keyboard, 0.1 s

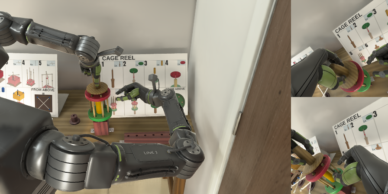R -104 638 860, -94 34 -6, -6 1 100, 13, tips 15 28 124, 15 68 126, 6 44 74, -10 40 66, -22 39 60. L -189 565 855, 0 100 1, 21 1 -98, 22, tips 16 -28 124, 24 -66 125, 6 -66 125, -10 -40 64, -21 -39 58. Base. Camera 836, 1 60 80, 100 -1 0

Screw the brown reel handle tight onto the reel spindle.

R> a1 L> e12 x16 ring 0 0 -2 little 0 -1 -2
